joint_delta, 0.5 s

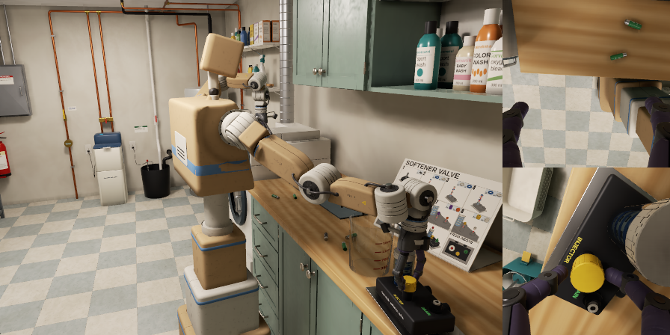R joints 41 50 55 36 -61 -102 -21, 293 -712 105, 0 0 -100, 97 23 0, 40, tips 0 -28 146, 0 28 146. L joints 132 49 -122 106 -84 26 -129, 365 368 275, 0 0 -100, 0 -100 0, 126, tips 0 75 146, 0 -74 147. Torso joints 618. Base. Camera -390 -1352 642, 36 90 -26, 92 -38 -2

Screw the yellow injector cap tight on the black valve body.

R502502499498503499498477t500513497i500486497 B500500500
